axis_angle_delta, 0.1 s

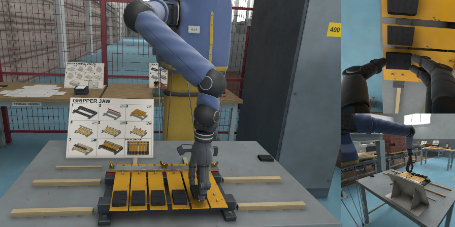R 949 -201 104, 0 0 -100, -100 6 0, 60, tips 0 -41 176, 15 42 178, -15 42 178. Base. Camera 1698 -451 607, -94 17 -30, 17 98 5

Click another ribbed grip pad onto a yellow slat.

position: 0.1 0.0 -0.3; gripper: 4.6; thumb: 0.0 3.2 -1.0; index: 0.0 -2.7 -0.6; middle: 0.0 -2.7 -0.6
